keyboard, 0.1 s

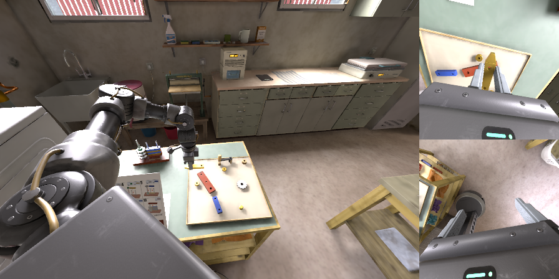R 613 343 -26, 0 100 0, 82 0 -57, 110. L -98 606 481, 0 100 -3, -6 3 100, 23. Base. Head 35 41. Camera 1546, 0 66 75, 100 0 0

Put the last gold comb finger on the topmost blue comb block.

L> a20 r4 w12 q1 x23
